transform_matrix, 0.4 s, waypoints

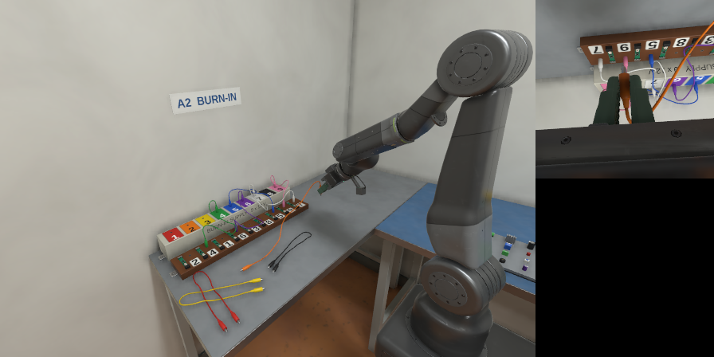R 529 -116 990, 67 1 -74, -2 100 0, 10. Base. Camera 4 563 1406, 72 -57 -39, -64 -76 -7
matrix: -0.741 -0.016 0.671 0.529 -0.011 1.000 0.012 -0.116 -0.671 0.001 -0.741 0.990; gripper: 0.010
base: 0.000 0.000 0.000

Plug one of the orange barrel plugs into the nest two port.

matrix: -0.893 -0.016 0.449 0.611 -0.014 1.000 0.008 0.011 -0.449 0.001 -0.894 1.003; gripper: 0.000
